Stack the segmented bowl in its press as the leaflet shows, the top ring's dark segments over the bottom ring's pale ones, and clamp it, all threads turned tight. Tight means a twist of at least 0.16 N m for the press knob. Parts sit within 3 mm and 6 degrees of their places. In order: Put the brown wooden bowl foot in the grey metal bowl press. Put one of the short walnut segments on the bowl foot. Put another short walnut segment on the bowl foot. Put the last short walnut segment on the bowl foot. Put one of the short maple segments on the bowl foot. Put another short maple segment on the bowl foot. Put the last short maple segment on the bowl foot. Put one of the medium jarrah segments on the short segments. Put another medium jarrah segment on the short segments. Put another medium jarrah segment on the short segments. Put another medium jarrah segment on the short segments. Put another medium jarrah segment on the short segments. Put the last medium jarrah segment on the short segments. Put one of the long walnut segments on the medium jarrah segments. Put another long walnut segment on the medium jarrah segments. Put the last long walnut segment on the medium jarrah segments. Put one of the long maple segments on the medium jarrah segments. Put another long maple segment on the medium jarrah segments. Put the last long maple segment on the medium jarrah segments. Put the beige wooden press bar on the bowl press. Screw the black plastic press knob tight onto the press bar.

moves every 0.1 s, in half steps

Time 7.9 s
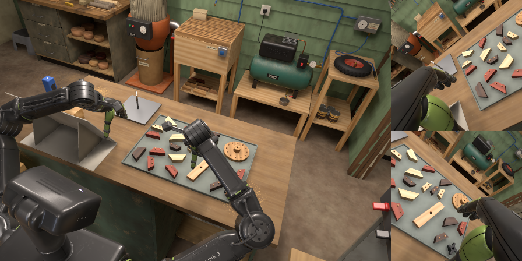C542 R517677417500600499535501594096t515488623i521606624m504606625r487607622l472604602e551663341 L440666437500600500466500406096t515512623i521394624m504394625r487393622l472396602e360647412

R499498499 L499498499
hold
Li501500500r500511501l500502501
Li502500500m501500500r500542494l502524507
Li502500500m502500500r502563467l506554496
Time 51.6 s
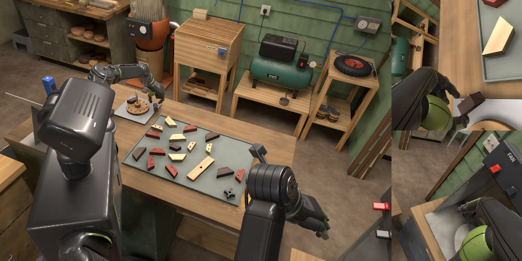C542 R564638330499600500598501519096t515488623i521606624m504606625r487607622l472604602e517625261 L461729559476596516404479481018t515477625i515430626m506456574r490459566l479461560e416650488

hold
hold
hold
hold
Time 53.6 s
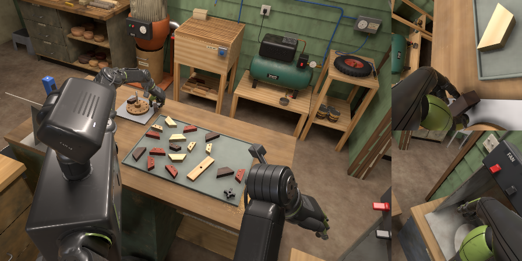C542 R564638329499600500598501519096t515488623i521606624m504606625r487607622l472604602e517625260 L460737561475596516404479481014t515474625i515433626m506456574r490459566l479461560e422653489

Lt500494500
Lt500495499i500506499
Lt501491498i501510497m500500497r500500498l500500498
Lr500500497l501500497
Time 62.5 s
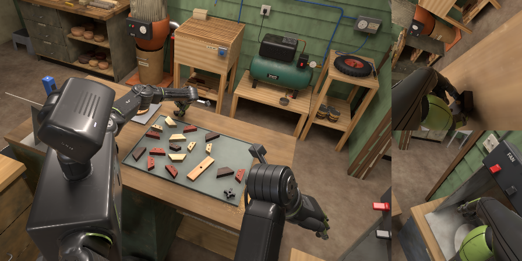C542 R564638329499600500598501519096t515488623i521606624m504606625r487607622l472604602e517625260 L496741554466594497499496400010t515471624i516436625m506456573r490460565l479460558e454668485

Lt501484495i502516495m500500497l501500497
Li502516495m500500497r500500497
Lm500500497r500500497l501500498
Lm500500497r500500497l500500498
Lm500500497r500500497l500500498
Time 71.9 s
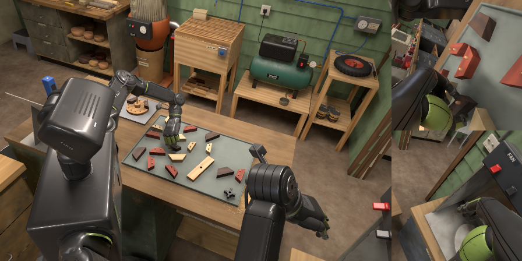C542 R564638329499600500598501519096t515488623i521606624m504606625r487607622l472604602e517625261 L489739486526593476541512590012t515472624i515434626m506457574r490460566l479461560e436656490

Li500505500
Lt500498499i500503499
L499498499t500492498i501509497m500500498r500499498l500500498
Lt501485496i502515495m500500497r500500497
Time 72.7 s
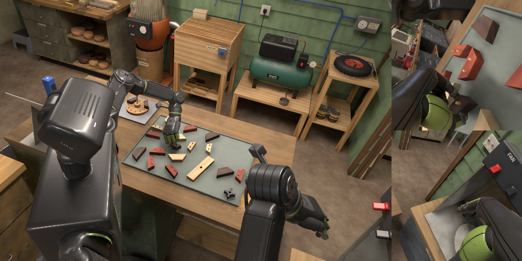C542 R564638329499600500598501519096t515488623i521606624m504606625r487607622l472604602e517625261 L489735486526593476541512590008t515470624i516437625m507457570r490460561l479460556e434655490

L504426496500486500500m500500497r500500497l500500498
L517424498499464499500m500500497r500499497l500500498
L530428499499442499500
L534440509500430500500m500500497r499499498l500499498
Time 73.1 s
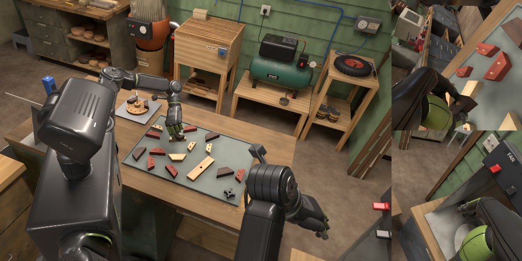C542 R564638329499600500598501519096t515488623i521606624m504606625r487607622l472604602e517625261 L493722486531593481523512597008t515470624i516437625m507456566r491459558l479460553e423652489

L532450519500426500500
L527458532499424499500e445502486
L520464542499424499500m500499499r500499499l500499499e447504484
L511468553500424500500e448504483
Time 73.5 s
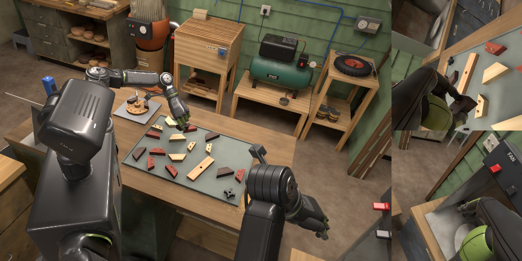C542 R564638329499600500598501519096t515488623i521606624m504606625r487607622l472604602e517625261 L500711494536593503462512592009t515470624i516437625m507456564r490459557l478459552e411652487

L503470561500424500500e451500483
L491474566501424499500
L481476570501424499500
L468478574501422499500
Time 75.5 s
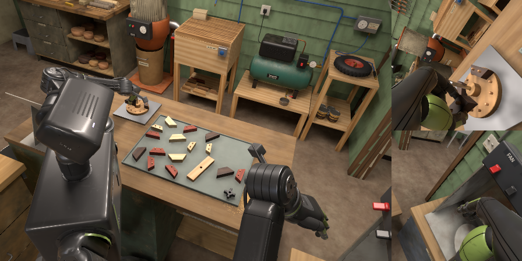C542 R564638330499600500598501519096t515488623i521606624m504606625r487607622l472604602e517625261 L432721545472594522465512407009t515470624i516437625m507455563r490458556l478458551e380645469

L499552496
L499528496
hold
hold
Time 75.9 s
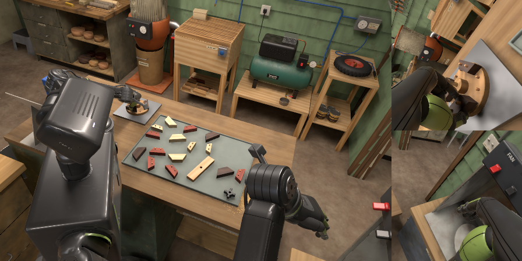C542 R564638329499600500598501519096t515488623i521606624m504606625r487607622l472604602e517625261 L432729544472593522465512407009t516470624i516437625m507455562r490457556l478458551e382648471

hold
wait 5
L500500500
L501502504500500503500
L504504507498500504500
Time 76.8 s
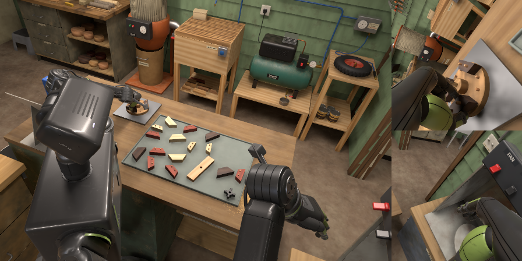C542 R564638329499600500598501519096t515488623i521606624m504606625r487607622l472604602e517625261 L432729545472593522465511407009t516470624i516437625m507455562r490457556l478458551e383648472

L504504507497500506500
L505504506497500506500
L503504503
L499502501
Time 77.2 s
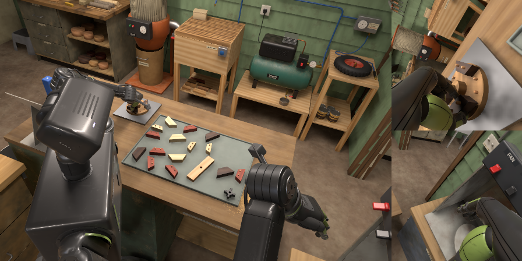C542 R564638329499600500598501519096t515488623i521606624m504606625r487607622l472604602e517625261 L433730547468593520464508407009t516470624i516437625m507455562r490457556l478458551e386648474

L496502501
L496502501
L500504500
L500506497
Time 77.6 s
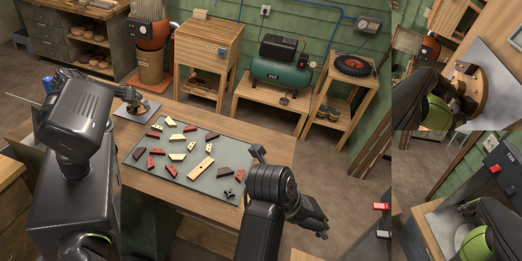C542 R564638329499600500598501519096t515488623i521606624m504606625r487607622l472604602e517625261 L433731547468593520464508407009t516470624i516437625m507455562r490457556l478458551e387648475

L500508497
L499508499
L499504499
L499496499
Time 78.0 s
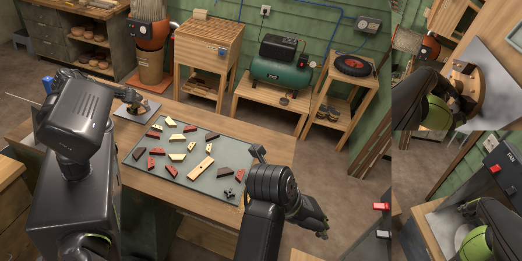C542 R564638329499600500598501519096t515488623i521606624m504606625r487607622l472604602e517625261 L433733547469593520464508407009t516470624i516437625m507455562r490457556l478458551e387648475

hold
hold
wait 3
Lt500487496i501512496
L499496496t500496499i500504499
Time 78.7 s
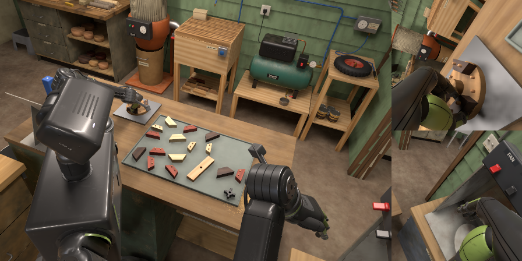C542 R564638329499600500598501519096t515488623i521606624m504606625r487607622l472604602e517625261 L433733547468593520464508407010t516471624i516437625m507455562r490457556l478458551e387648475

Lt500501500i500499500
Lt500503500i500497500
Lt500505500i500495500
Lt500505500i500494500m500501505r500500503l501502502
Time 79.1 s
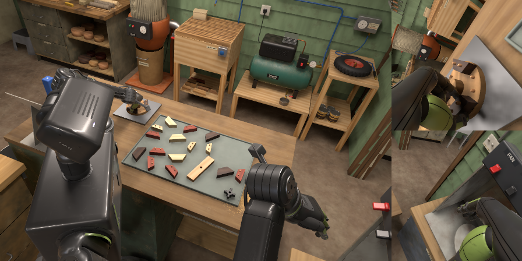C542 R564638329499600500598501519096t515488623i521606624m504606625r487607622l472604602e517625261 L433733547468593520464508407014t516473624i516434625m507455562r490457556l478458551e387648475

Lt500503500i500496500m500501506r500501504l501503503
Lt499501500m500500506r500502507l500502505
Li499498500m499500506
Li499498500m499501505r500499503l500500503
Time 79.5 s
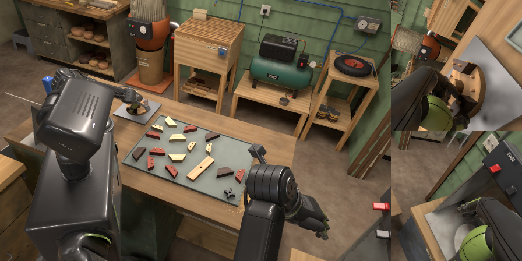C542 R564638329499600500598501519096t515488623i521606624m504606625r487607622l472604602e517625261 L433733547468593520464508407018t515477624i516431625m506456570r490459563l478461556e387648475

L499496499i499497500m500500502r500500502
L499492496m500500502l501500502
L499480496m500500502
L500464497500502500500r500501501l500500502
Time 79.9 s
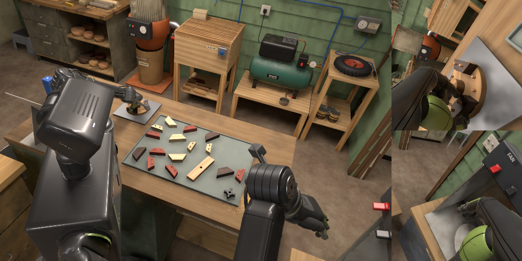C542 R564638329499600500598501519096t515488623i521606624m504606625r487607622l472604602e517625261 L433731547468593520464508407019t515477624i515429625m506456573r490459565l479461558e386647474

L506446495500504500500i500501500l500500501
L520436489500510500500r500500501
L557446476499528501500
L593464462497544503500
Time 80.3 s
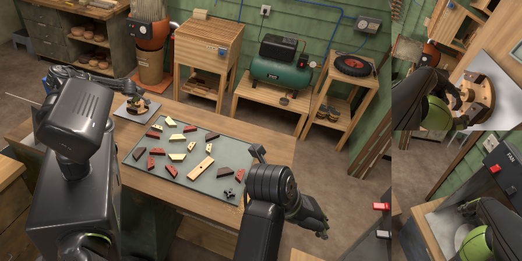C542 R563638329499600500598501519096t515488623i521606624m504606625r487607622l472604602e517625261 L439720544470593523454508411019t515477624i515429625m506456574r490460566l479461559e384643472

L612480449496554501500e518496513
L619488443496558501500e525500518
L615494435497560503500e531498521
L612500427497562503500e531498521
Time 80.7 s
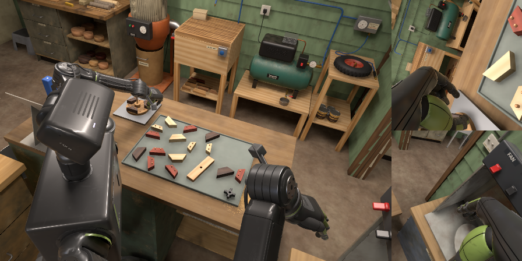C542 R564638329499600500598501519096t515488623i521606624m504606625r487607622l472604602e517625261 L464717533480593531422504438019t515477624i515429625m506456574r490460566l479461559e389642476

L608500420496562501500e535500522
L603504417496560504500e543504525
L599508409497562503500
L593514406497562503500
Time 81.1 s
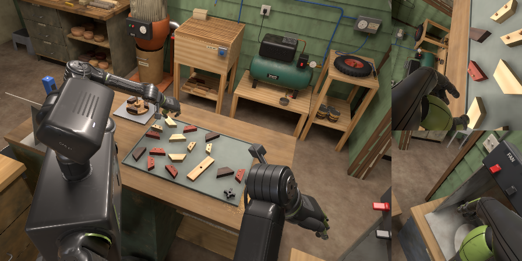C542 R564638329499600500598501519096t515488623i521606624m504606625r487607622l472604602e517625261 L488719515493593535402501480019t515477624i515429625m506456574r490460566l479461559e398643481

L586518402498564504500
L579522400498564504500
L566524410498558504500
L552528424500548503500
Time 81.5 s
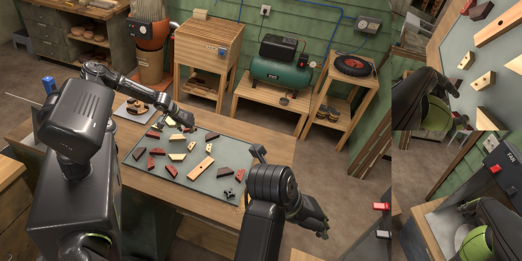C542 R564638329499600500598501519096t515488623i521606624m504606625r487607622l472604602e517625261 L506724495506594534403497526019t515477624i515429625m506456574r490460566l479461559e410646486

L534534443499536501500
L519534462499524501500
L508520482500512500500
hold
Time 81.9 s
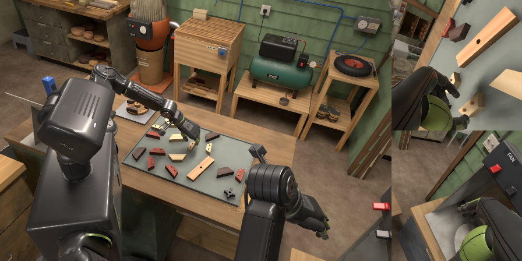C542 R564638329499600500598501519096t515488623i521606624m504606625r487607622l472604602e517625261 L511731486512594532410496544019t515477624i515429625m506456574r490460566l479461559e417650488

hold
hold
hold
L499514499500498500500
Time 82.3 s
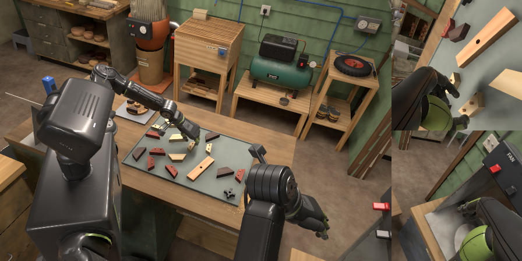C542 R564638329499600500598501519096t515488623i521606624m504606625r487607622l472604602e517625261 L511731486512594532410496544019t515477624i515429625m506456574r490460566l479461559e417649488

L497532500500496500500
L496538498
L496532498t500495500i500504500
L499518499
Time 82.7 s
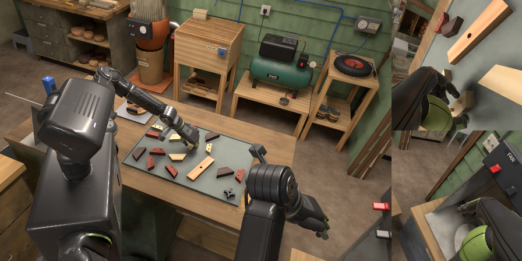C542 R564638329499600500598501519096t515488623i521606624m504606625r487607622l472604602e517625261 L511739486511594532410496543016t515475624i515431625m506456574r490460566l479461559e420651489

Lt500495500i500504500
Lt500499500i500501500
Lt500495499i500506499m500500499r500500499l500500499
Lt500499500i500503500m500500501r499500500l501500500
Lt500495499i500505499m500500499r500500499
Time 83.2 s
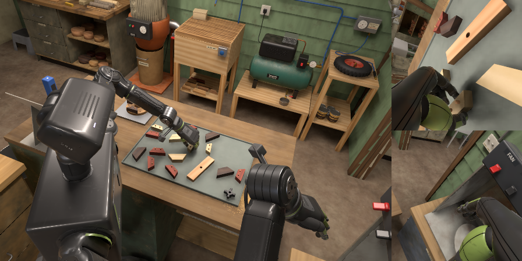C542 R564638329499600500598501519096t515488623i521606624m504606625r487607622l472604602e517625261 L511739486511594532410496543011t515471624i515435625m506457574r490460566l479461559e421652489

Lt501488497i502511497m500500497r500500497l500499498
Lt501483495i502515495l500500497
Lm500500497r500500497l501500497
L499494499t501484495i502516495m500500497r500500497l501499498
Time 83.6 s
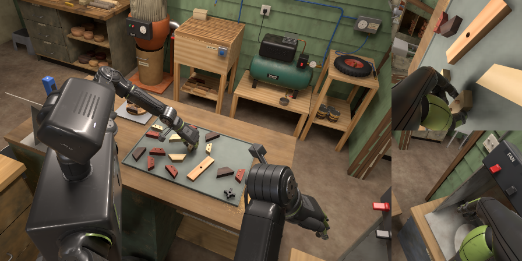C542 R564638329499600500598501519096t515488623i521606624m504606625r487607622l472604602e517625261 L511739486511594532410496543008t515469624i515436625m506456571r490460563l479461556e421652489

L499480499m500500497l501499498
L499460499m500500497r500500497l500500498
L494442505500496500500m500500497l500500498
L488434522500488500500t502484495m500500497r500499497l500500498
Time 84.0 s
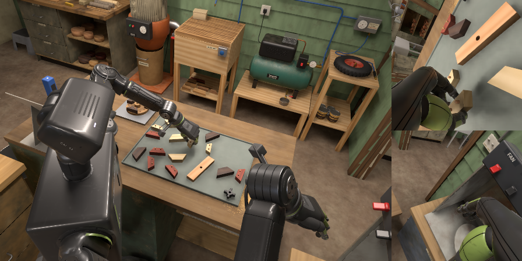C542 R564638329499600500598501519096t515488623i521606624m504606625r487607622l472604602e517625261 L510730488510594533409496540008t515469624i515436625m506456566r490460559l479460553e417649488

L476442556500474500500
L461454587500460500500m500499497l500499498e458486490
L448466605500450500500r499499499
L442472610500446500500
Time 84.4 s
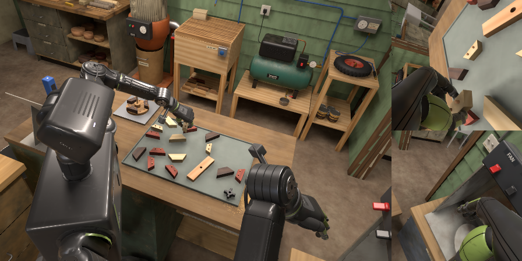C542 R564638329499600500598501519096t515488623i521606624m504606625r487607622l472604602e517625261 L501721507500594534401496511008t515469624i515436625m507455563r490458557l479459551e409646486

L435478611500446500500
L430480607501448499500r500499499l500499500
L426484603503448500500
L425486601501446501500
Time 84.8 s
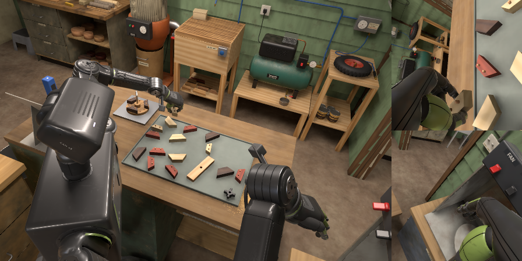C542 R564638329499600500598501519096t515488623i521606624m504606625r487607622l472604602e517625261 L488719528488594532403496476008t515469624i515436625m507455563r490458556l478458551e403643484

L419488601501446501500e492504497
L415492597503446500500
L408494592501444499500
L407496588500444500500
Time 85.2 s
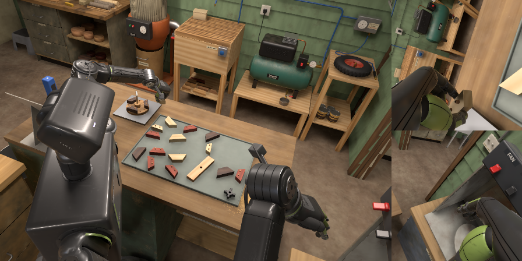C542 R564638329499600500598501519096t515488623i521606624m504606625r487607622l472604602e517625261 L466717552475594523425496434008t515469624i515436625m507455563r490457556l478458551e402643483

L407502582501446501500
L406508578501446501500
L413514565501450501500
L425520552501458501500
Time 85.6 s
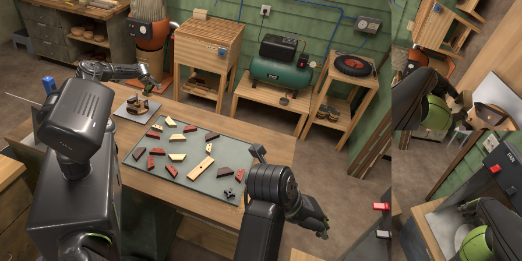C542 R564638329499600500598501519096t515488623i521606624m504606625r487607622l472604602e517625261 L449719566468594513452496412008t515469624i515436625m507455563r490457556l478458551e406644485

L452528531503472500500
L473532515503486500500
L490520504
L499506499501498501500
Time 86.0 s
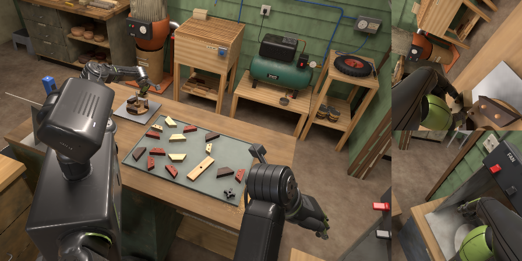C542 R564638329499600500598501519096t515488623i521606624m504606625r487607622l472604602e517625261 L442726571467594509464496407008t515469624i515436625m507455563r490457556l478458551e410646486

L499498496
hold
hold
hold
L500500497
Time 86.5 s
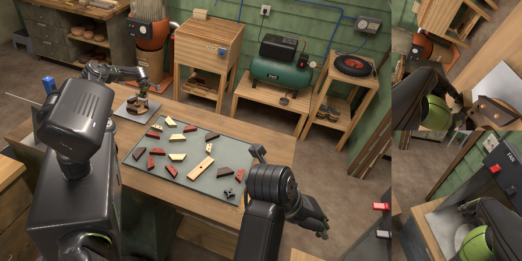C542 R564638329499600500598501519096t515488623i521606624m504606625r487607622l472604602e517625261 L442726571466594509465496406008t515469624i515436625m507455563r490457556l478458551e410647486

L499504496500502500500
L499506493
L499506493501502499500
L497508494
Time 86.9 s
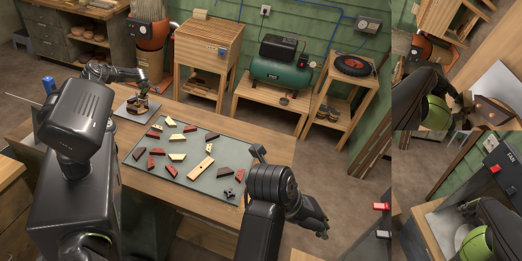C542 R564638329499600500598501519096t515488623i521606624m504606625r487607622l472604602e517625261 L442728570467594510464497407008t515469624i515436625m507455563r490457556l478458551e410647486

L496508493500502500500
L497508491500502500500
L497506491
L497504491
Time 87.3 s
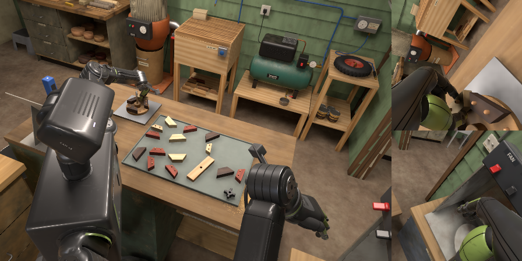C542 R564638329499600500598501519096t515488623i521606624m504606625r487607622l472604602e517625261 L441730569467594510463497407008t515469624i515436625m507455563r490457556l478458551e410647486

L497504491
L496502496
L497502497
L499502499
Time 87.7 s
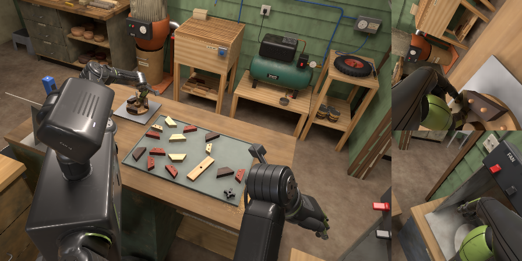C542 R564638329499600500598501519096t515488623i521606624m504606625r487607622l472604602e517625261 L441732569467594510463497407008t515469624i515436625m507455563r490457556l478458551e410647486

L499504499
L500504497
L500506497
L500506497
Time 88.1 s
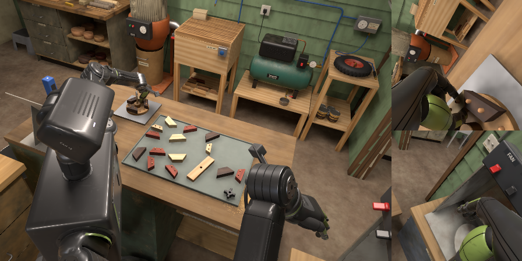C542 R564638329499600500598501519096t515488623i521606624m504606625r487607622l472604602e517625261 L441733569467594510463497407008t515469624i515436625m507455563r490457556l478458551e411647486

L500504497
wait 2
Lt501485495i503515495
Lt500493498i501507498
Lt500501500i500499500
Lt500502500i500498500
